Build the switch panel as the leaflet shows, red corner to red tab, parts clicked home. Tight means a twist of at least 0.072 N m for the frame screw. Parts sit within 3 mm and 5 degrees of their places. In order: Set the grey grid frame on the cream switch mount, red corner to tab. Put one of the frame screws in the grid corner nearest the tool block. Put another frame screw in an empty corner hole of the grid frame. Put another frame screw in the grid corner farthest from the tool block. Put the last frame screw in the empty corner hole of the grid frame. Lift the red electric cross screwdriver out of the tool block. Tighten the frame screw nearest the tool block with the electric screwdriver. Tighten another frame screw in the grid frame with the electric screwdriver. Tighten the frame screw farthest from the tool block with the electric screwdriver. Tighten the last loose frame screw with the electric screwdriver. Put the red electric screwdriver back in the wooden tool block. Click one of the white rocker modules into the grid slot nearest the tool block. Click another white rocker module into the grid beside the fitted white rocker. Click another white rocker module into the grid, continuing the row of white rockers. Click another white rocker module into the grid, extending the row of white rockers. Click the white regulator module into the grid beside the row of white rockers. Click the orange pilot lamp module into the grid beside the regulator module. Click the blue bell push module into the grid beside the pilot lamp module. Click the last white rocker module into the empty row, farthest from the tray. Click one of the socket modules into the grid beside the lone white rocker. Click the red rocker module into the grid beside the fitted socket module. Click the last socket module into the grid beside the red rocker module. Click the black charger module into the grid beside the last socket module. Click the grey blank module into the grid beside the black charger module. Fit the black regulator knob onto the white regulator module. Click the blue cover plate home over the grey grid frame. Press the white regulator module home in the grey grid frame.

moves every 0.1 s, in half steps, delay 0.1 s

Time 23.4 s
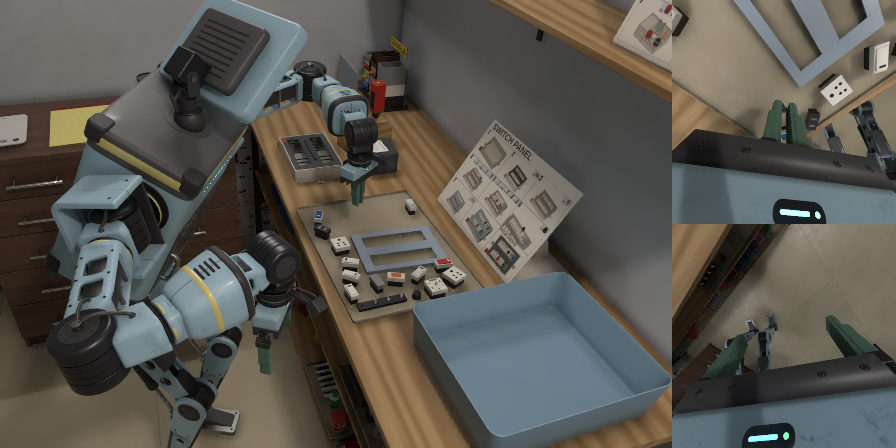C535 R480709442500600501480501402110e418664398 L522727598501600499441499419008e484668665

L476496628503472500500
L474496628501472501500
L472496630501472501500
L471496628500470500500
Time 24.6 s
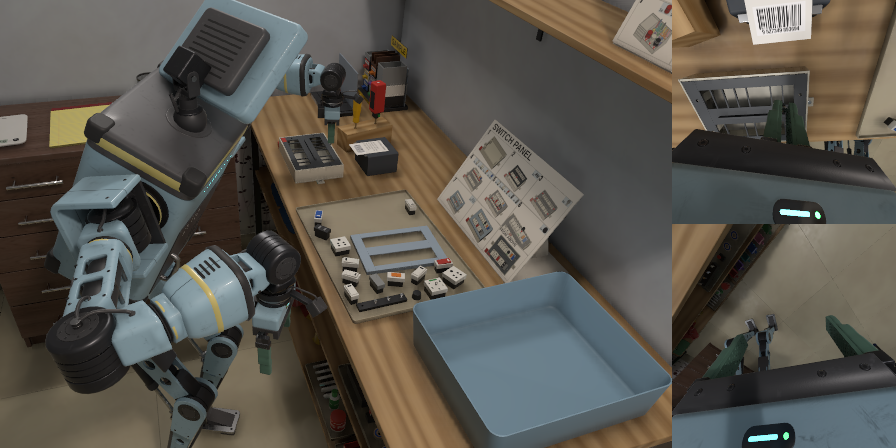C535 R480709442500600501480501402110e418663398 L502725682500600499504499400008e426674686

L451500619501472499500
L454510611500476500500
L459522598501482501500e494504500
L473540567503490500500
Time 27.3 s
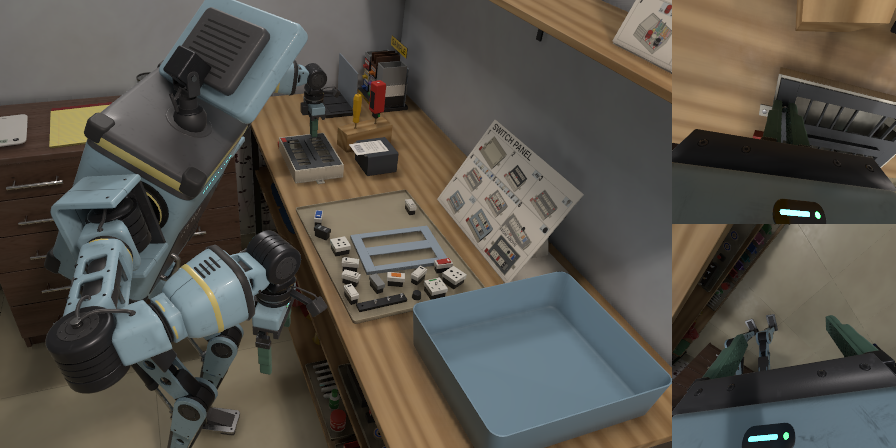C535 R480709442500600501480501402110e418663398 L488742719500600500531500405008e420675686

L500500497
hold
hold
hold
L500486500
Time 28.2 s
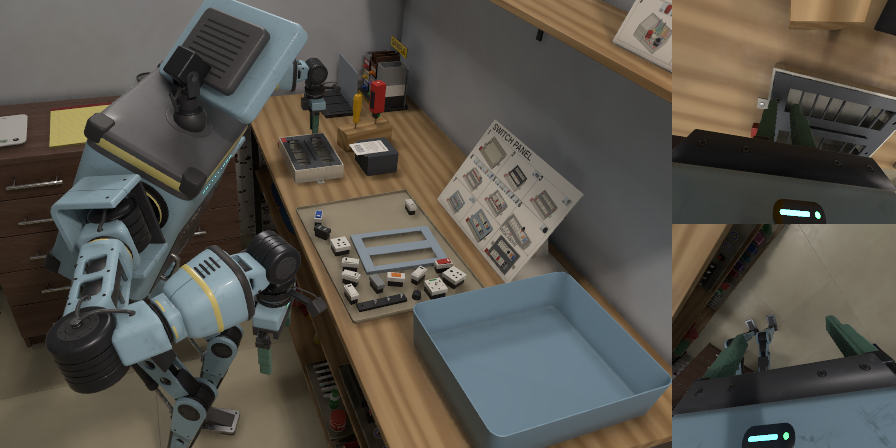C535 R480709442500600501480501402110e418663398 L489735716500600500530500404019e419675686

L525474399500518500500
L529484383500524500500e500504500
L532492378500528500500
L534498373499530499500
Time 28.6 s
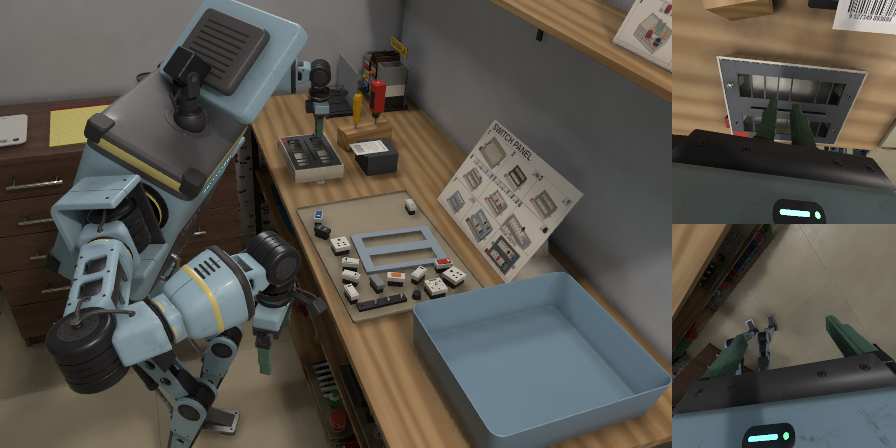C535 R480709442500600501480501402110e418663398 L494729693500600500515500401019e417675685

L532500372497530500500
L532500372497530500500e549498505
L532500372499530501500e562500504
L534500373499530501500e574494501
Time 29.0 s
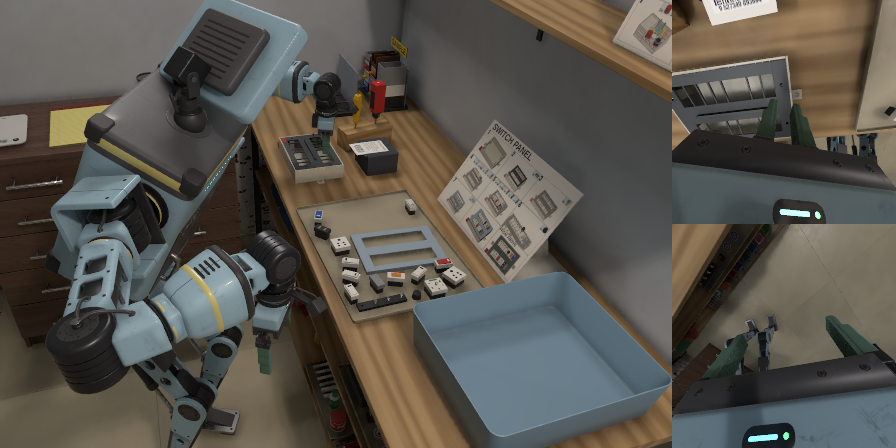C535 R480709442500600501480501402110e418663398 L500729665500600500492500400019e425674686

L534500373497530500500e585490496
L532500372499530499500
L531500373499530499500
L531500373497528500500
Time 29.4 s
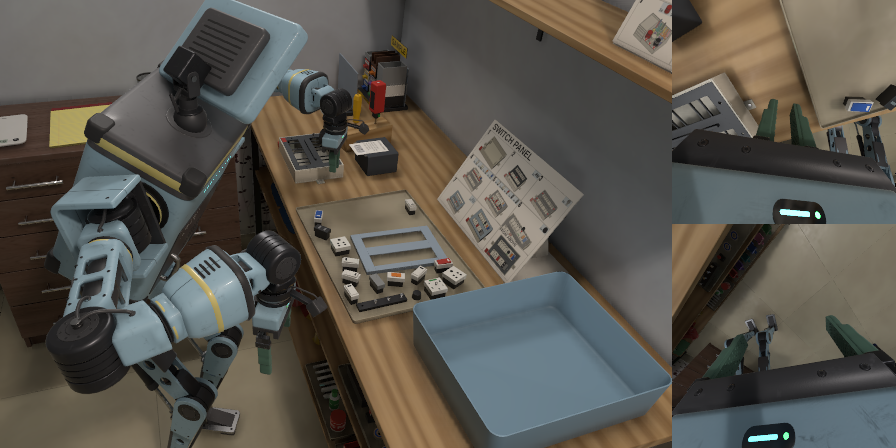C535 R480709442500600501480501402110e418663398 L507729637500600500469501405019e443672685

L531500373499528501500
L532498372500530500500e621484447
Re500504500 L531498373499530499500e616482436
L531498373499530499500e609486428
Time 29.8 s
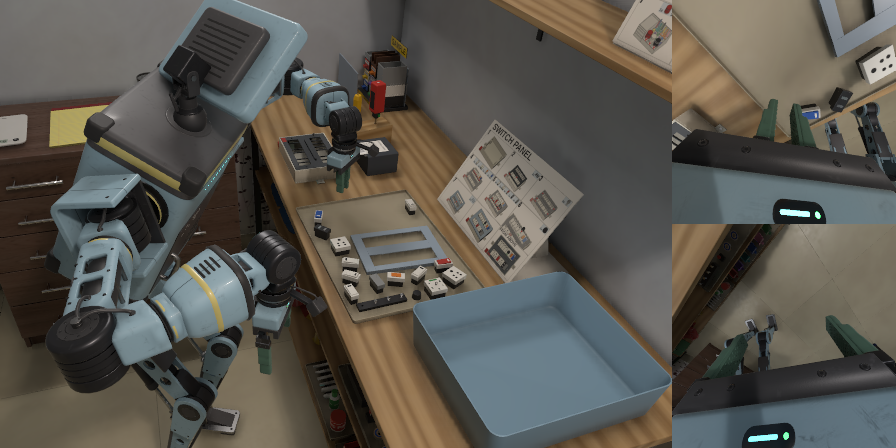C535 R480708442500600501480501402110e418663398 L513728609500600500449500414019e469669676

L531500373499530501500e606492414
L531498373497528500500e597492404
L529498375499528499500e584490403
L529500375499530499500
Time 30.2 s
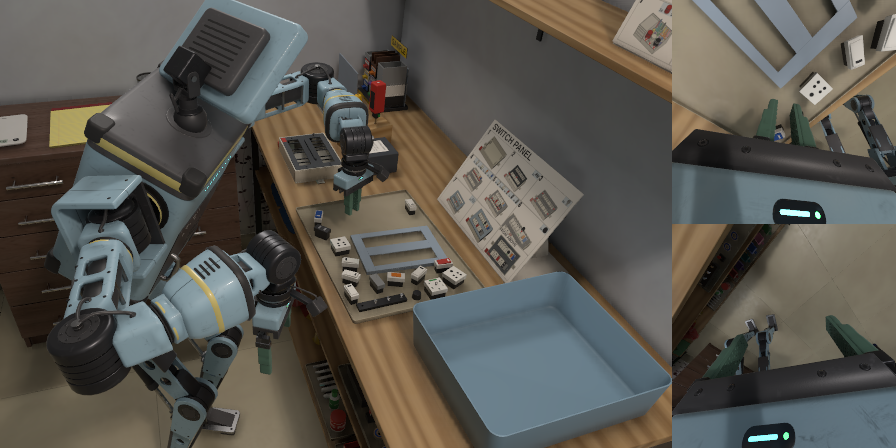C535 R480709442500600501480501402110e418664398 L520728582500600500431500427019e492666657

L531500373500530500500
L529500375500530500500
L531498373499530499500e545500379
L531502376499528499500e533500379
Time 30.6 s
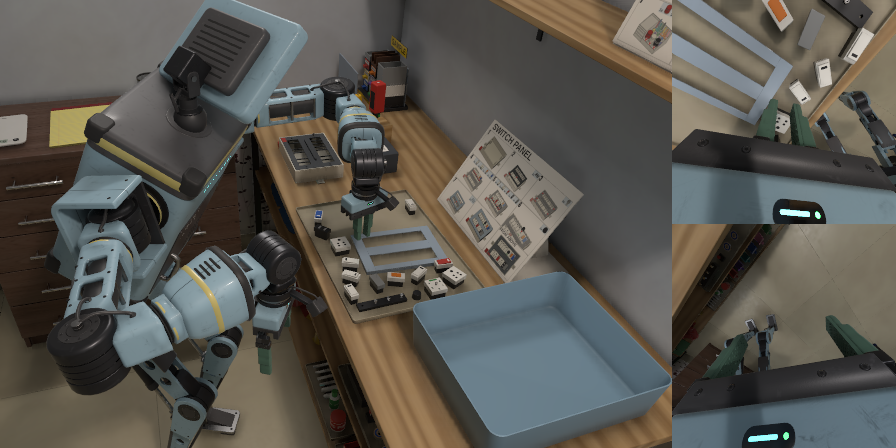C535 R480709442500600501480501402110e418664398 L526728554500600500416500445019e507666631

L529504377499528499500e524504377
L528514385499524499500e514512381
L526526397499520499500
L520540431499512499500
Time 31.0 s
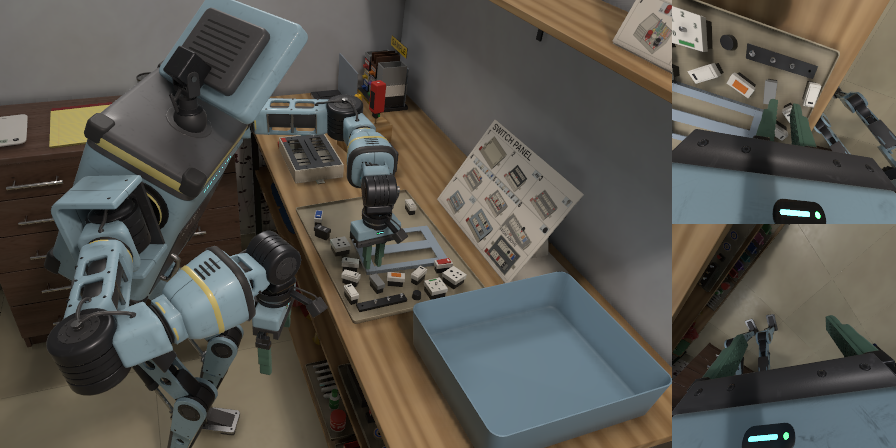C535 R480709442500600501480501402110e418664398 L532730527500600500407500462019e512667604

L512550463
L507544487
L503532497
L501518501
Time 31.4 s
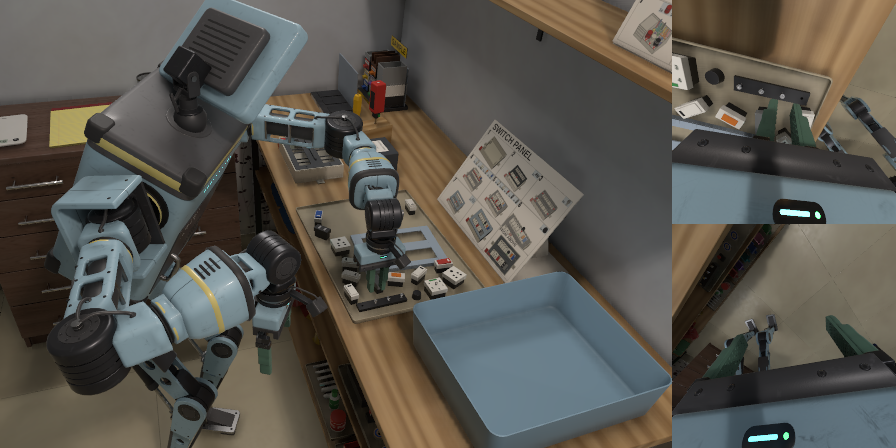C535 R480709442500600501480501402110e418664398 L534739519500600500406500466019e511674592

L500506500500502500500
hold
L500500500500500500500
hold
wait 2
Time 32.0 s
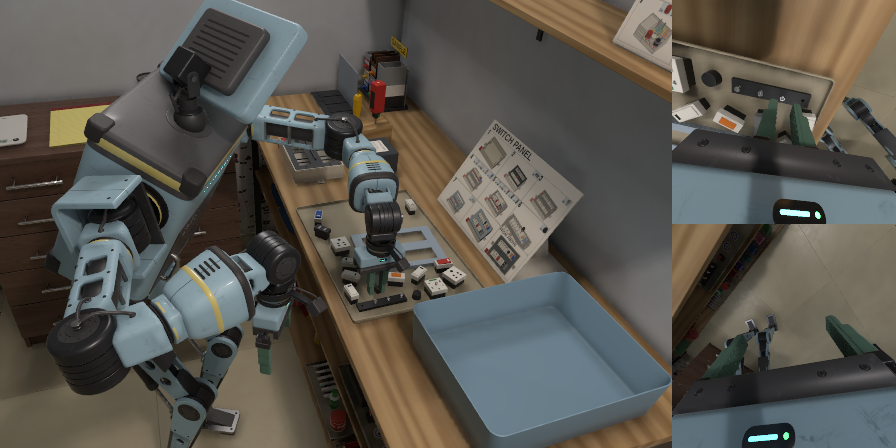C535 R480709442500600501480501402110e418664398 L534741519500600500406500466019e511675592

hold
L501516501
L503530503
L501536501
L501530501e499510496
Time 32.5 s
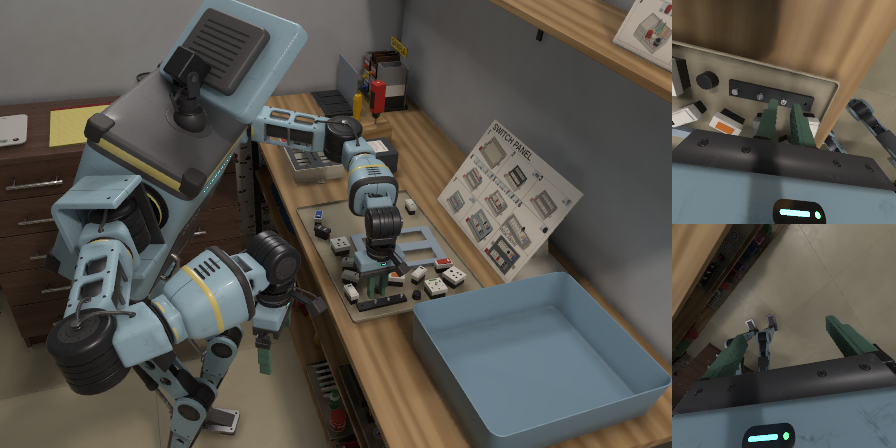C535 R480709442500600501480501402110e418664398 L534745520500600500406500466019e511677592

L500522500
L500512500
L500506500
hold
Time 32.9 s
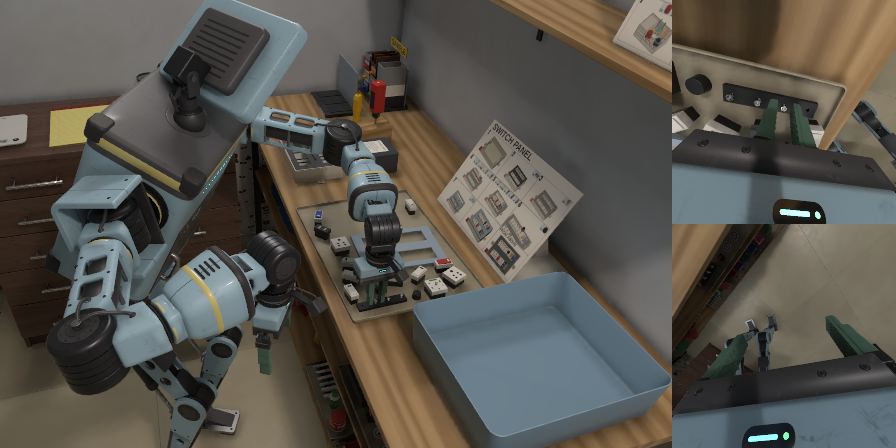C535 R480709442500600501479501402110e418664398 L534749520500600500406500466019e511679591

hold
L499500499500500500481
hold
L500500500
hold
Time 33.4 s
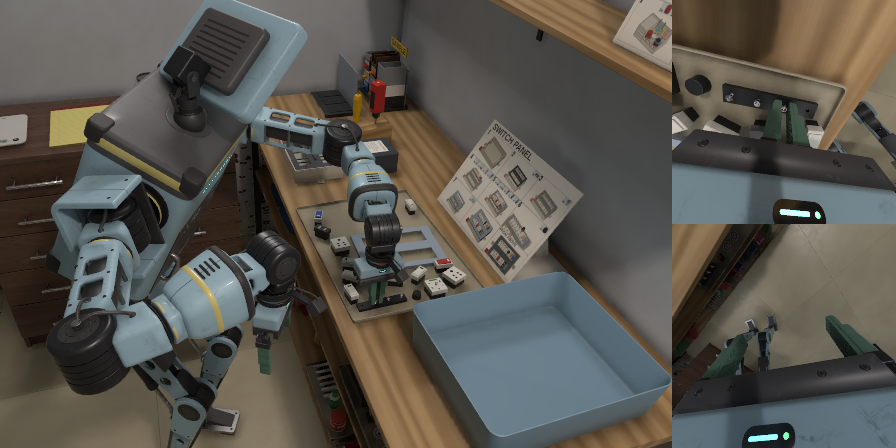C535 R480709442500600501480501402110e418664398 L534749520500600500406500466008e511679591

hold
hold
L500488500
L500472500
L500450500
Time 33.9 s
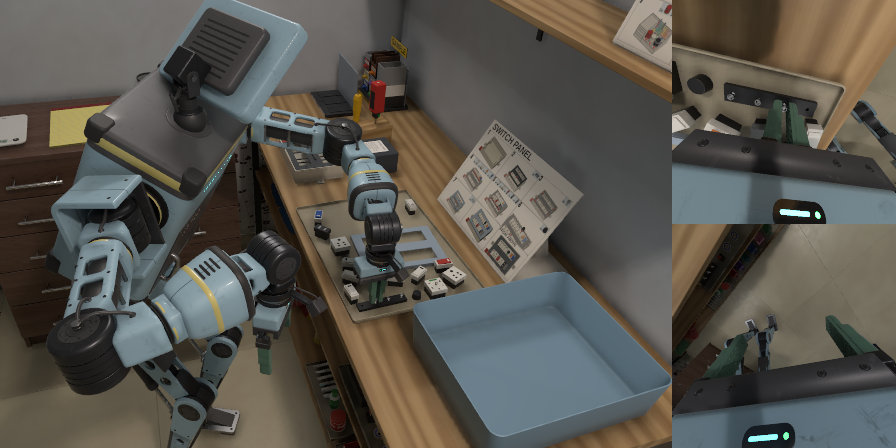C535 R480709442500600501480501402110e418664398 L534747520500600500406500466008e511678591

L499434504
L498430521500496500500
L495442544500494500500e505460545
L489458578500488500500
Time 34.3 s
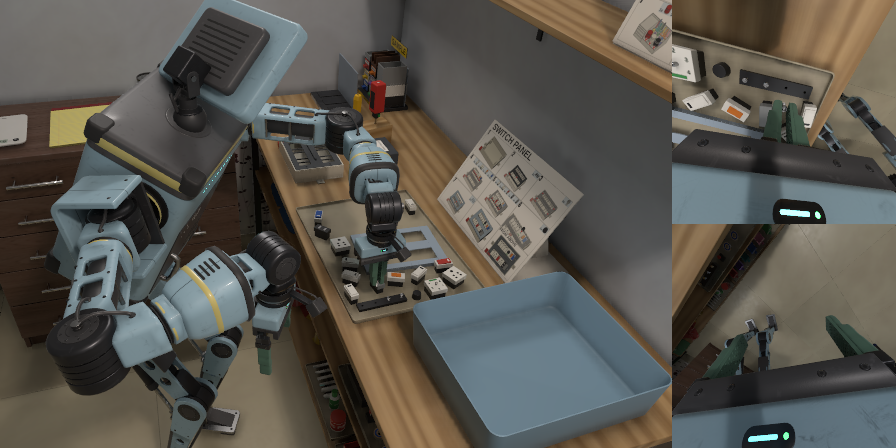C535 R480709442500600501480501402110e418664398 L534734523501600500406500465008e511672595

L484472607501480501500
L482486623500474503500
L482494628501470501500e475490624
L479496628500470500500e464490624
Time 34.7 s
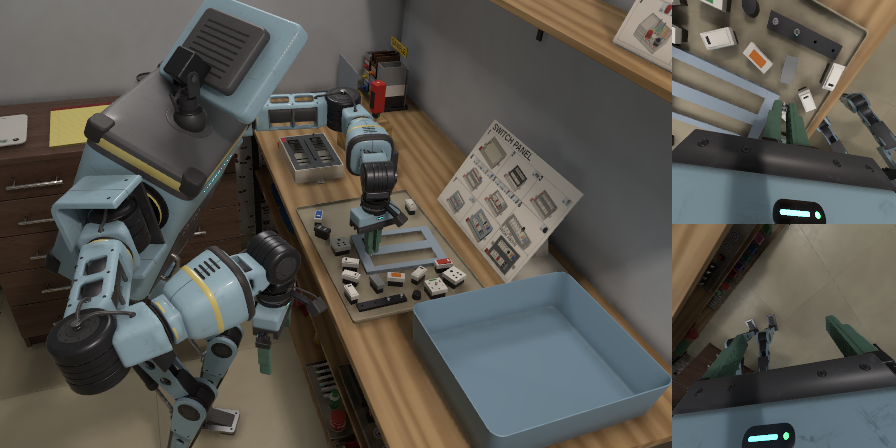C535 R480709442500600501480501402110e418664398 L531729546500600499413500450008e511667617

L476496628500472500500e454494619
L472498630501470501500e444500615
L471498628501470501500e433502612
L471498628501470501500e425500603
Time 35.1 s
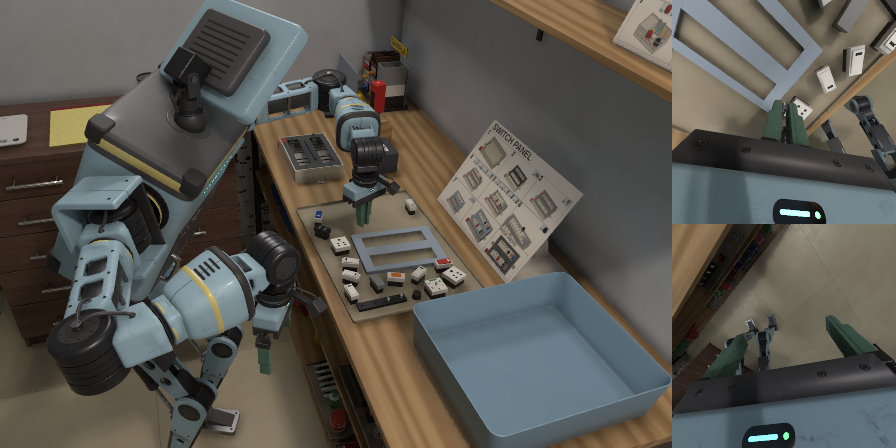C535 R480709442500600501480501402110e418664398 L525728574501600499427500432008e501666643

L469498627501472501500
L464498627501472501500
L462496625501470501500
L461496627501470501500
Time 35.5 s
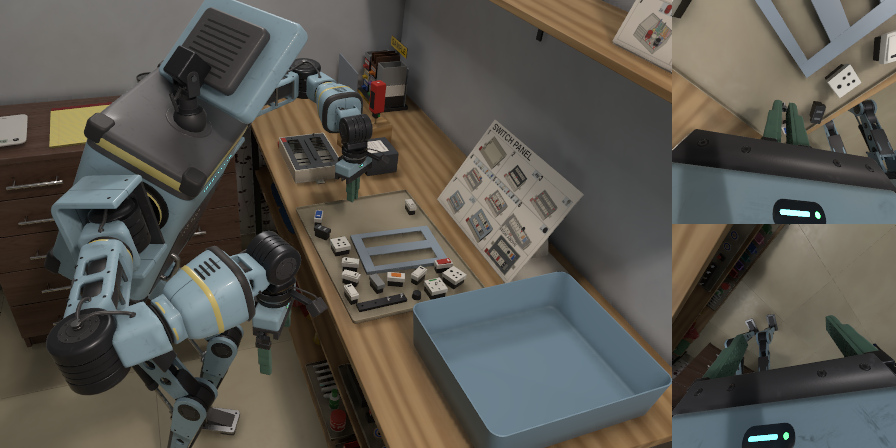C535 R480709442500600501480501402110e418664398 L518727602501600500443500418008e482667666

L458496624500472500500
L457496622500470500500
L454496622501470501500
L452496621501472501500e382514527
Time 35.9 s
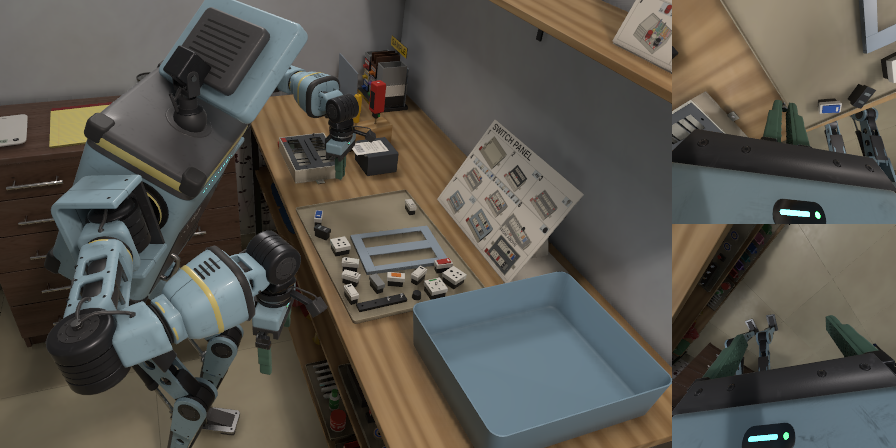C535 R480709442500600501480501402110e418664398 L509726630500600499464499407008e456670681

Re500500500 L450496621503472500500e385520516
L448496619503470500500e392518509
L445496619501470501500e398516501
L444496618501472501500e405514494
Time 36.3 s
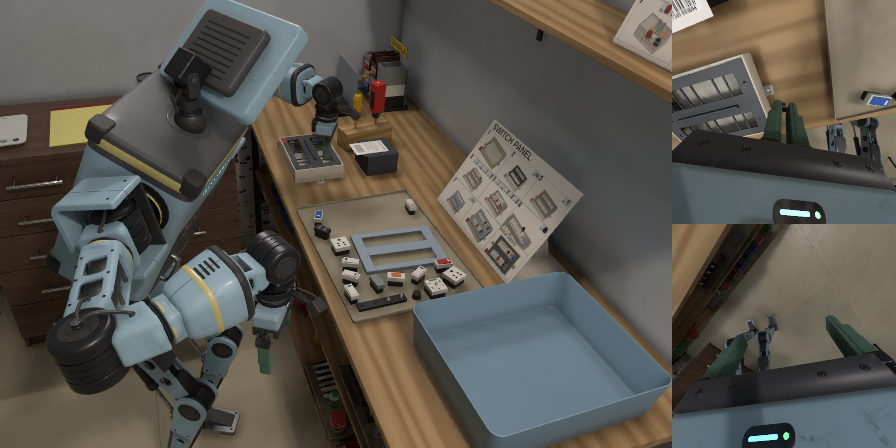C535 R480708442500600501480501402110e418664398 L499725656501600500485500401008e431674686

L441496615501472501500e414514488
L440496613500470500500e425510486
L437496613501470501500e435506485
L437496613503470500500e447504485
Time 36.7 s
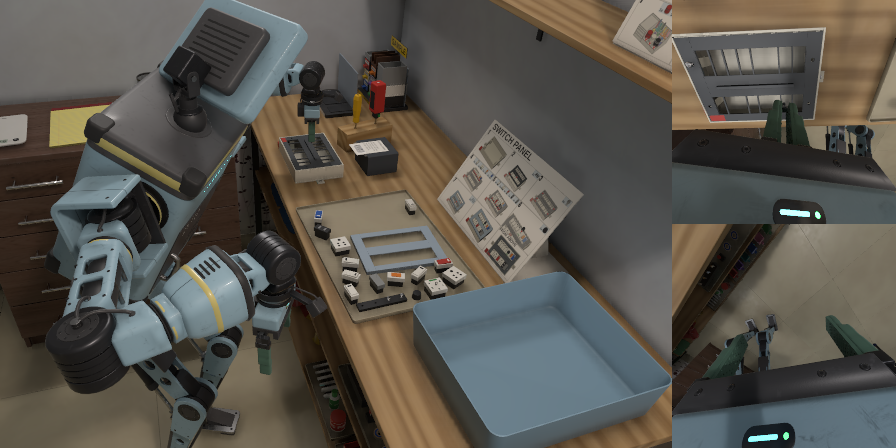C535 R480708442500600501479501402110e418663398 L486724682500600499507499400008e411677684

L436500612501472501500e452504485
L439510604500476500500e466504488
L446522591501482501500e473506490
L463540563503490500500
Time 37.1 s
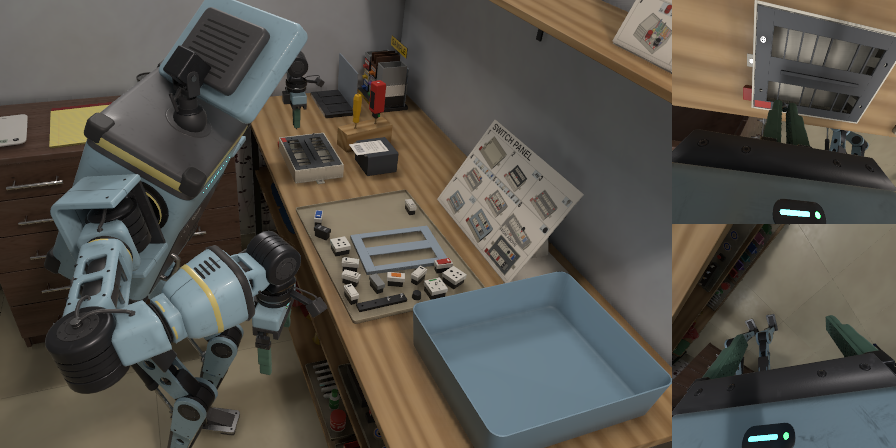C535 R480709442500600501480501402110e418663398 L473726705500600499527499404008e401678681

L481552535503494500500
L493546513
L500530503500500500500
L501516499
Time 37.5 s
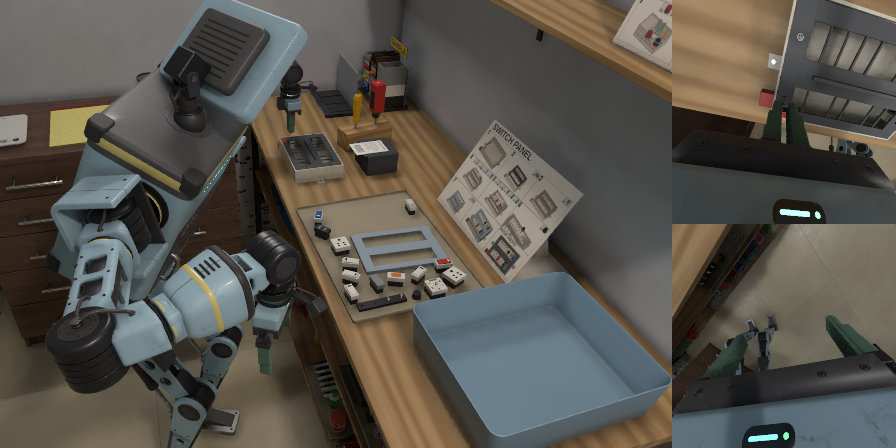C535 R480709442500600501479501402110e418663398 L469736712500600500531500405008e399679680

hold
hold
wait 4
L503506500
L504512501
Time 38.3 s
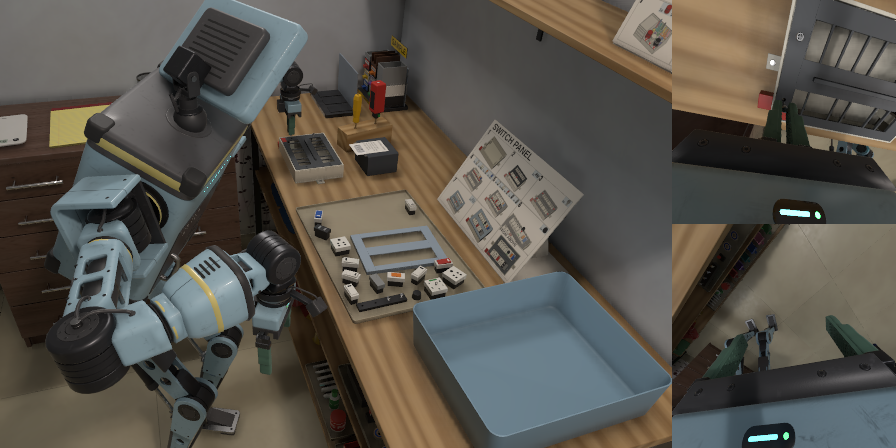C535 R480709442500600501480501402110e418663398 L469737712500600500531500405008e399679680

L504512501
L500512500
L500512500
L500512500
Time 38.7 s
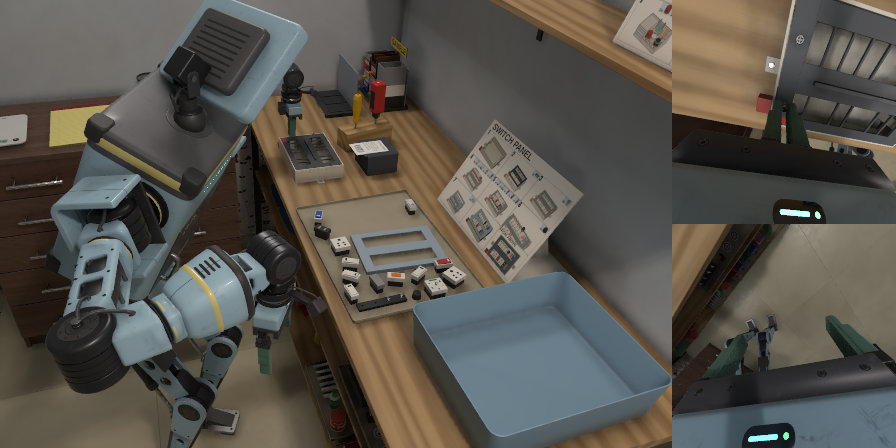C535 R480709442500600501480501402110e418663398 L469739712500600500531500405008e400679681

L500508500
L500504500
hold
hold
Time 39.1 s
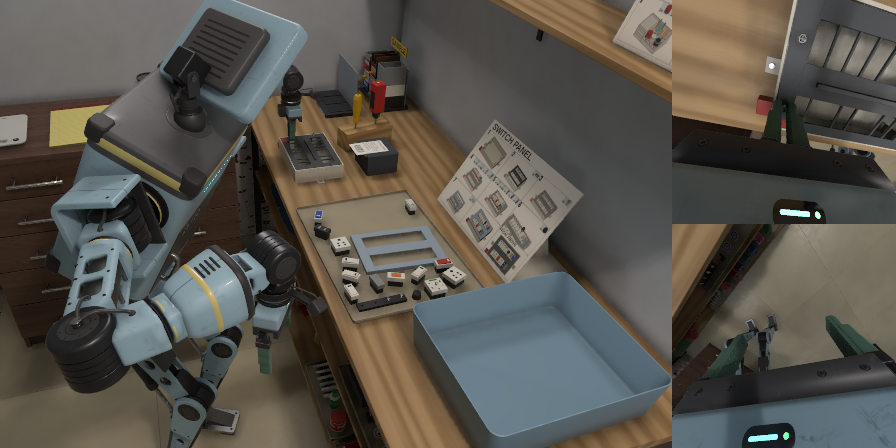C535 R480709442500600501480501402110e418663398 L469741712500600500531500405008e400680681

L500500497
hold
L500500497500500500511
hold
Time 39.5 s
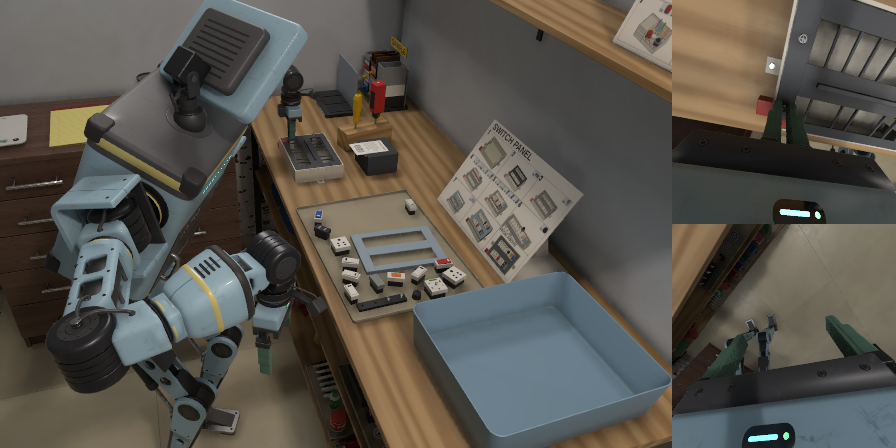C535 R480709442500600501480501402110e418663398 L469741712500600500531500405009e400680681

hold
hold
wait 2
L500488500
L503474497e500500500
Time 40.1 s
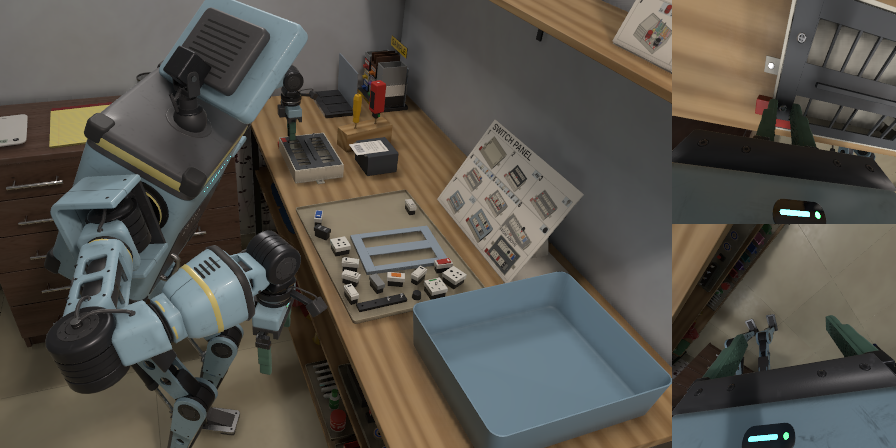C535 R480709442500600501480501402110e418663398 L469741712500600500531500405019e400680680

L510458485500502500500e501498499
L522450468500504500500e506490503
L541458439500512500500e514494506
L558474413500520500500
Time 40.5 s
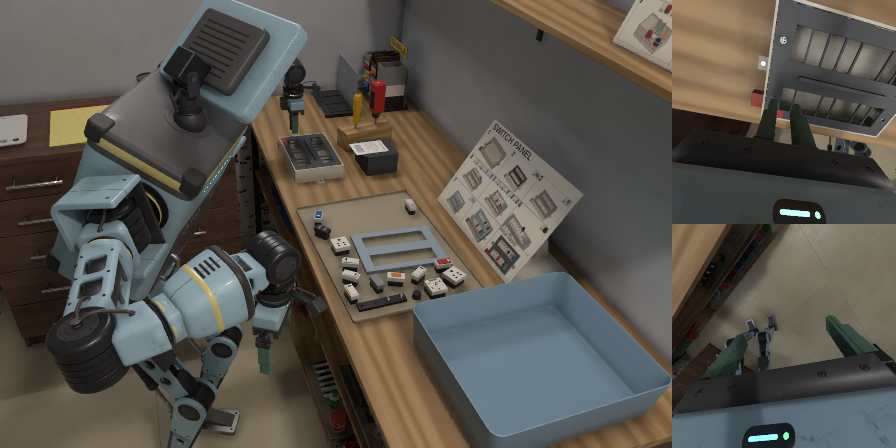C535 R480709442500600501480501402110e418663398 L473732707500600500528500404019e400679681

L567488399500524500500
L570496391499528501500
L570498388499530501500e565494518
L569500387499530499500e570498515
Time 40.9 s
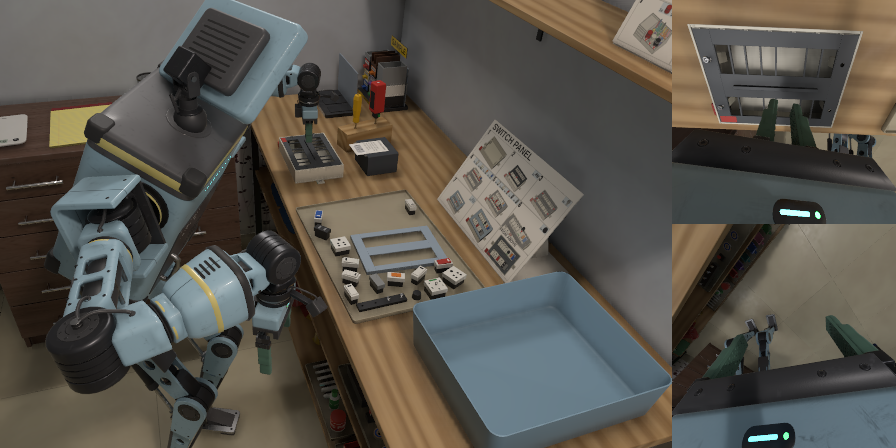C535 R480709442500600501480501402110e418663398 L487729684500600500509500400019e408677684

L566500387499530499500e579494510
L563500387499528499500e589488509
L562500385499528499500e598484503
L560500384499530501500e608484496
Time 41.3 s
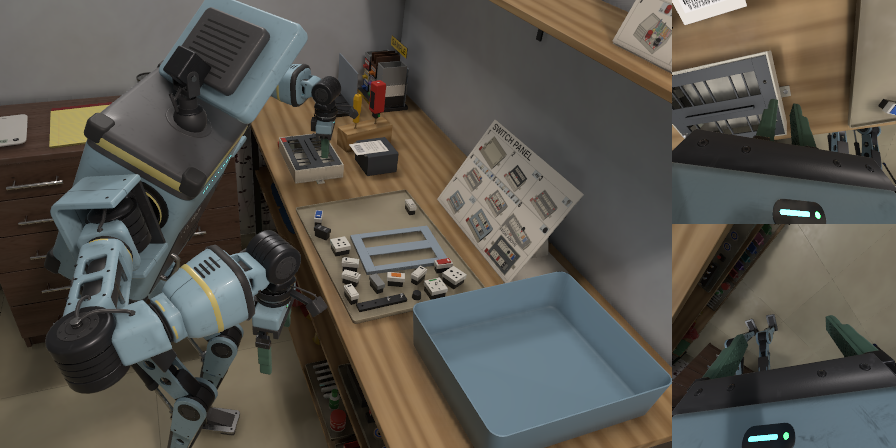C535 R480709442500600501480501402110e418663398 L501729659500600501487501401019e426675686

L557498384499530501500
L556498379499530499500
L553500379499530499500
L550500379499528499500
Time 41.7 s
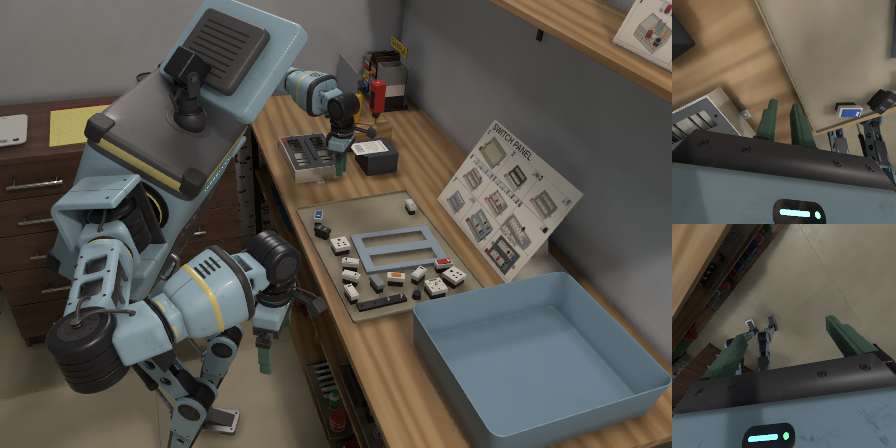C535 R480709442500600501480501402110e418663398 L513729633500600501464501407019e451671683

L549500378499528499500
L546500378497530500500e613480433
L543500378499530501500e606478426
L543498378500528500500
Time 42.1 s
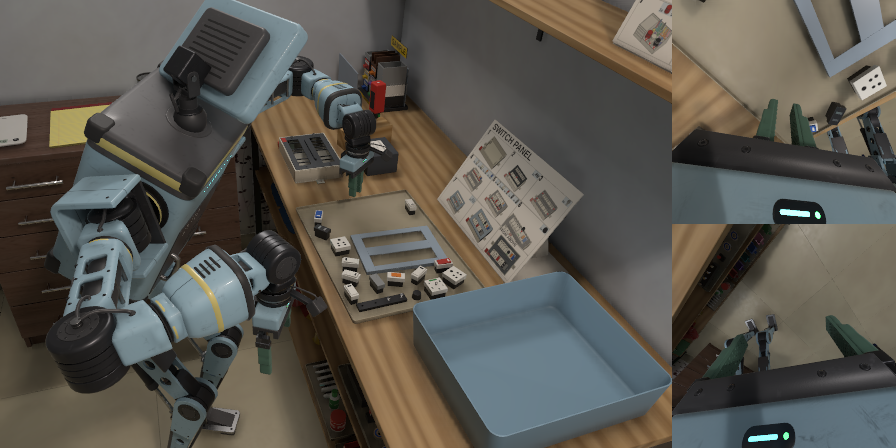C535 R480709442500600501480501402110e418663398 L523729606500600500444500417019e477667671

L539498376499528499500
L536498376499530499500
L535500375500530500500e571490398
L534500373500528500500
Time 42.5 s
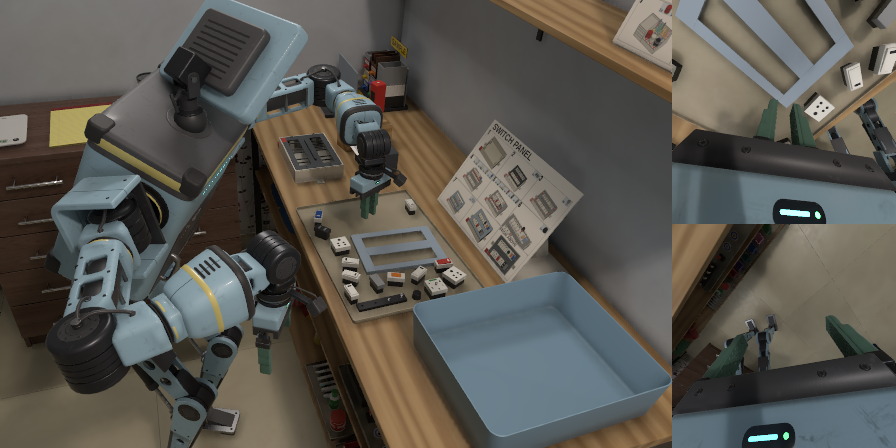C535 R480709442500600501480501402110e418663398 L531728578500600500427500432019e497665650

L531498373499528499500
L528500373499530499500
L526500375499530499500e535506378
L525504376499528499500e524504377
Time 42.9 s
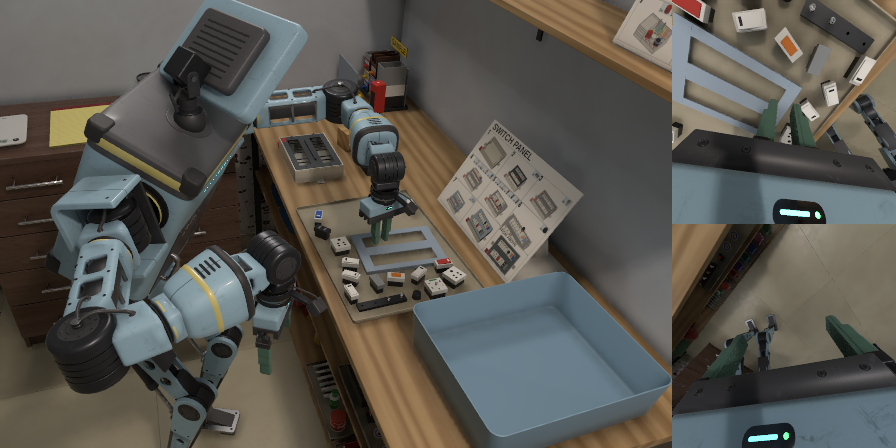C535 R480709442500600501480501402110e418663398 L537728550500600500414500450019e509665624

L523512383499524499500e514512381
L520524397499520499500e505518390
L514542428500512500500
L509552461
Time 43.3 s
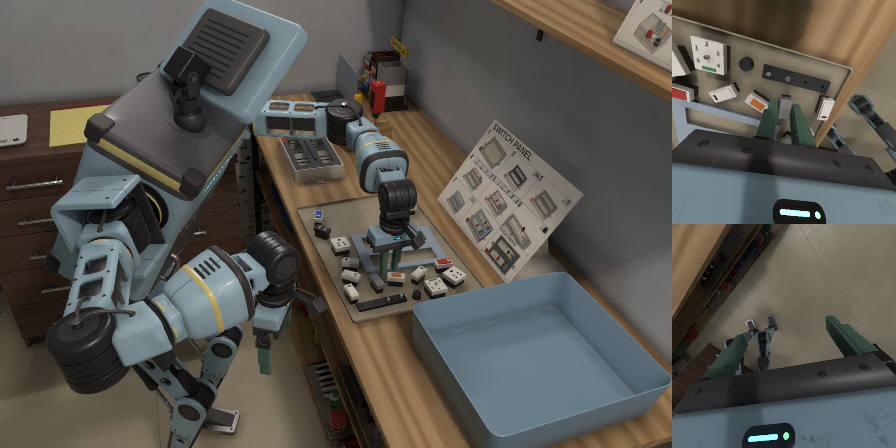C535 R480709442500600501479501402110e418663398 L542732525500600500406500465019e512667598

L506548489499502499500
L503534500
L501518501
hold
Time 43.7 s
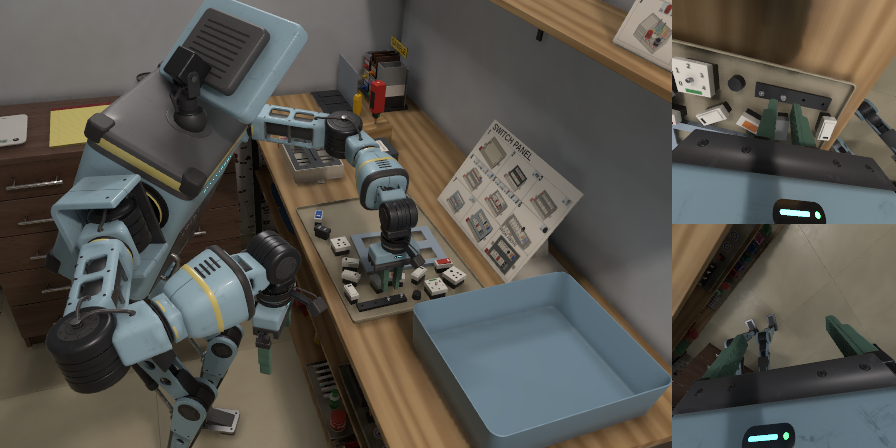C535 R480709442500600501480501402110e418663398 L542741522500600500406500466019e511673591

hold
hold
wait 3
L500514500
L501528501
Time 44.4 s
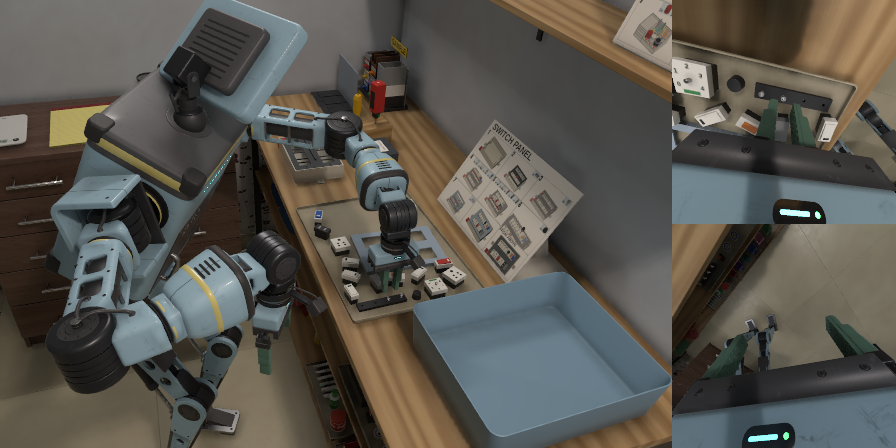C535 R480709442500600501480501402110e418663398 L543741522500600500406500466019e511674591

L501534501
L501530499501498499500
L500522500
L500512500500500500500
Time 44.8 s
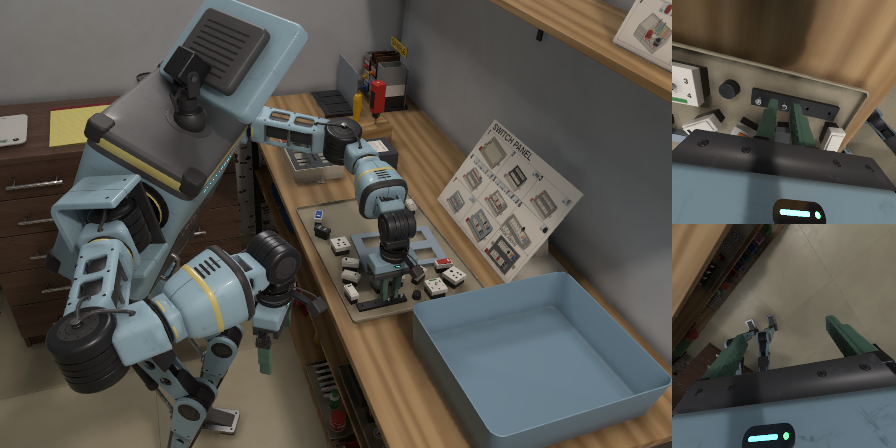C535 R480709442500600501479501402110e418663398 L543748522500600500406500466019e511678590

hold
hold
L500500500500500500481
hold
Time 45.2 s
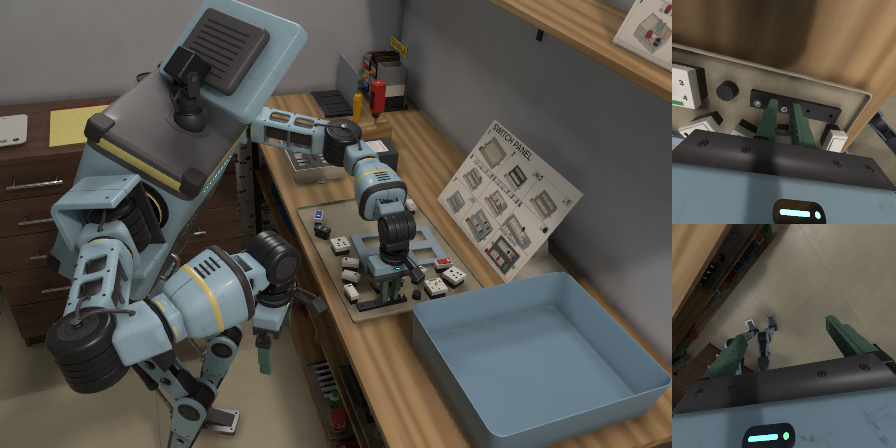C535 R480709442500600501480501402110e418663398 L543749522500600500406500466019e511678590

hold
hold
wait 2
L500488500
L500474500
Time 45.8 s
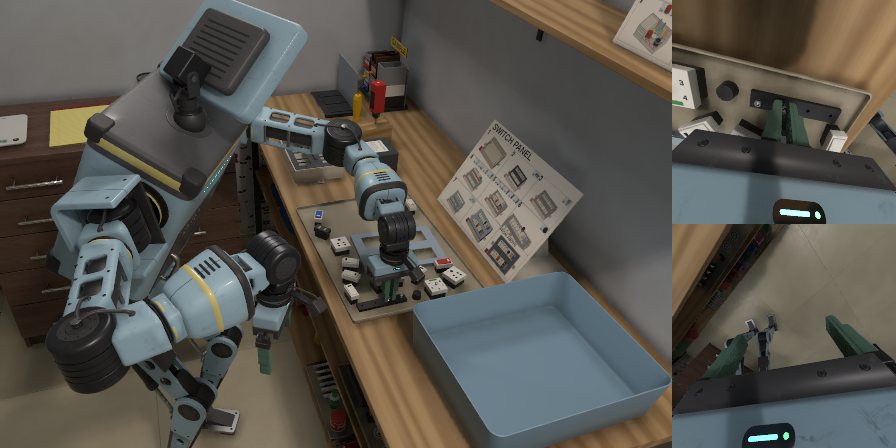C535 R480709442500600501480501402110e418663398 L543749522500600500406500466008e511678590

L500450500e503468506
L500434503e503458511
L498432518e504460524
L492442538500498500500e505466543
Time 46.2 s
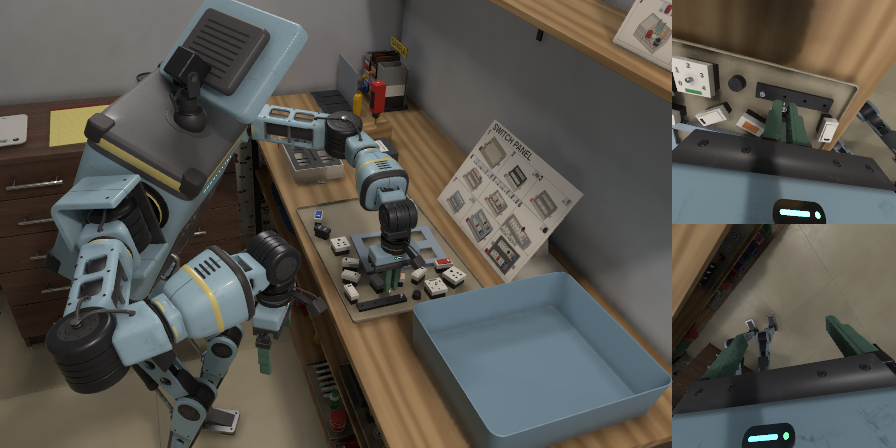C535 R480709442500600501480501402110e418663398 L543739523501600500406501466008e511672592

L490456571500494500500e501470579
L487470602501490501500e497478603
L484482619500490503500e488484617
L479492623499490501500
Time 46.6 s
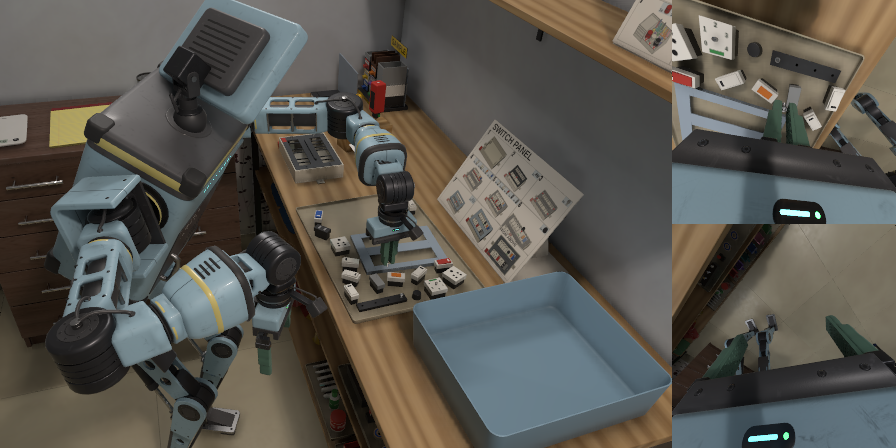C535 R480709442500600501480501402110e418663398 L541729537501600500408501462008e512666608

L476496623501488501500
L475496624501488501500
L471496623500488500500e450494612
L467496624501488501500e441492606
